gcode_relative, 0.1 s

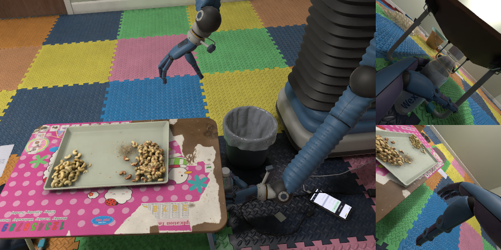R 757 101 431, 0 0 -100, 100 0 0, 116, tips 15 -27 139, 23 111 142, 6 111 142, -11 111 137. L 654 352 123, 71 -70 -4, -70 -71 0, 98, tips 15 15 143, 23 -99 142, 6 -97 142, -10 -98 137. Camera 784 1079 1077, -2 -74 -67, -100 8 -5

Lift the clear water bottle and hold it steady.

T2 G91 G1 X0.0 Y0.0 Z0.0 A0.0 B0.0 C0.0 S86.9
T2 M100 (thumb) 0.1 -6.0 -2.0
T2 M100 (index) 0.0 1.5 0.0
T2 M100 (middle) 0.0 1.8 0.0
T2 M100 (ring) 0.0 1.8 0.0
